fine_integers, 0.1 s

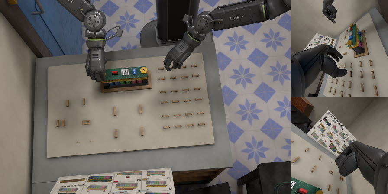R 483 -333 207, 32 -3 -95, 94 -9 33, 0, tips 18 37 67, 15 40 104, 5 37 62, -9 34 56, -19 32 51. L 424 -79 142, 19 -11 -98, -52 83 -20, 33, tips 13 -17 105, 20 -63 105, 5 -62 106, -8 -34 55, -18 -33 50. Base. Camera 961 -153 1364, -32 -3 -95, 7 100 -6
48292,-33263,20653,21338,19329,3254,0,1799,3716,6731,1490,3955,10433,498,3655,6223,-877,3390,5606,-1888,3229,5067,42366,-7852,14204,-8367,28633,-2446,3320,1286,-1655,10459,2035,-6263,10532,512,-6207,10552,-845,-3426,5502,-1763,-3318,4952,0,0,0

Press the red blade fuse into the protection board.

done
